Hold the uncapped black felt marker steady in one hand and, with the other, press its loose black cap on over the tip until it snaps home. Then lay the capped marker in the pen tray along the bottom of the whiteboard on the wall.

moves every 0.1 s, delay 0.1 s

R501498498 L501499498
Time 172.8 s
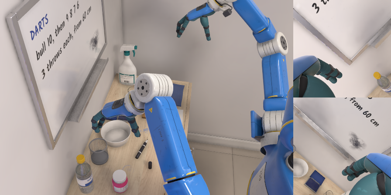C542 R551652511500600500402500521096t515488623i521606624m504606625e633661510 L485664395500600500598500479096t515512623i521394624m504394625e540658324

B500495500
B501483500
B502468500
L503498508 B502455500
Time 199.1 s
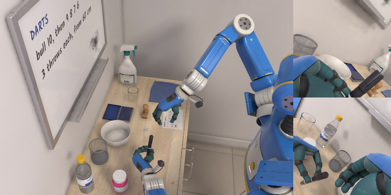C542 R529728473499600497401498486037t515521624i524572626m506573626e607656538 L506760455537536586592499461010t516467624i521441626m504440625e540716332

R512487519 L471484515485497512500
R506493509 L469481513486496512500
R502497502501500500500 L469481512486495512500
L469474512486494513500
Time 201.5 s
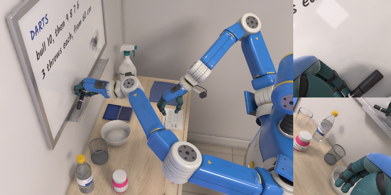C542 R532725478499600499401499486037t515521624i524572626m506573626e613657541 L444691466443576531581558509010t516467624i521441626m504441625e533681380

hold
hold
hold
hold
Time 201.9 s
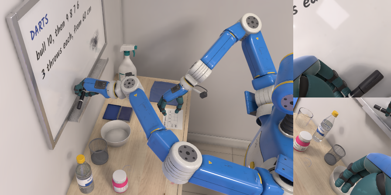C542 R532725478499600499401499486037t515521624i524572625m506573626e613657541 L444691466443576531581558509010t516467624i521441626m504441625e533681380

R501498498
hold
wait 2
L496507499500502500500
L491514499500503501500
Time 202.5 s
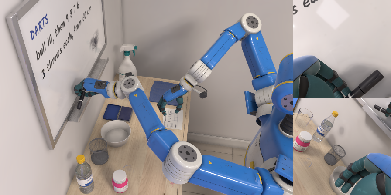C542 R532725478499600499401499486037t515521624i524572625m506573626e613657541 L444692466443576532581558508010t516467624i521441626m504441625e533682380

L491517498
R500499498 L496513499
L500507499
hold
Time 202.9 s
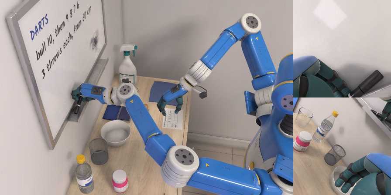C542 R532725478499600499401499486037t515521624i524572626m506573626e612657541 L441699466443575532581559506010t516467624i521441626m504441625e532685380

hold
hold
L501497499t500492498i499506498m500502499
L502497499t500497499i500502499m500501499
L503496499t500501500i500499500m500499500
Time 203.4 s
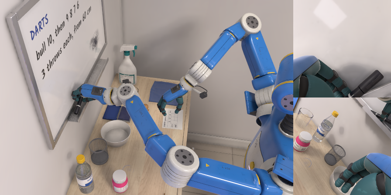C542 R532725478499600499401499486037t515521624i524572625m506573626e612657541 L441698466443575532581559506011t515467624i521441626m504440625e532685380

L503494498t500503500i500497500m500497500
L503492498t500505500i500495500m500495500
L504490498t500507500i500491500m500492501
L510486497t500504500i500493500m500495501
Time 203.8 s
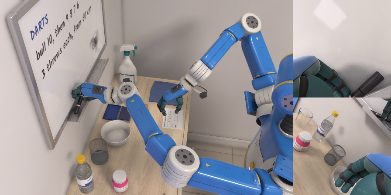C542 R532725478499600499401499486037t515521624i524572625m506573626e612657541 L442696466443575532581559506019t515471624i521438626m504437625e532684379

L517480495e503486492
L528475493m500499500
L538472492
L546477491
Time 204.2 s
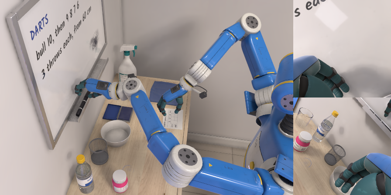C542 R532725478499600499401499486037t515521624i524572626m506573626e612657541 L451688465443575532581559506027t515474624i521432626m504432626e534678373

L549482490e506484479
L547487490i500501500e507485481
L544489491e507486485
L535492493
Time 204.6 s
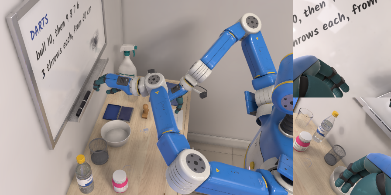C542 R532725478499600499401499486037t515521624i524572626m506573626e612657541 L470681461442575533580559507027t515474624i521432626m504432625e537672365

L525493495
L512496497
hold
hold
